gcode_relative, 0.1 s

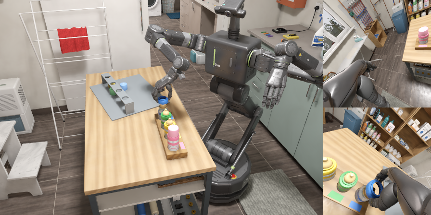R 487 -118 164, 0 1 -100, 80 -60 -1, 50, tips 15 15 124, 24 80 125, 6 80 125, -10 42 56, -22 41 51. L 350 396 317, 0 0 -100, -97 -25 0, 96, tips 15 12 123, 21 -106 124, 4 -106 125, -13 -107 122, -28 -104 102. Base. Camera 1399 759 950, -60 -58 -55, -69 72 -2

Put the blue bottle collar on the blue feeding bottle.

T1 G91 G1 X-0.3 Y0.2 Z-7.1 A0.0 B0.0 C0.0 S35.9
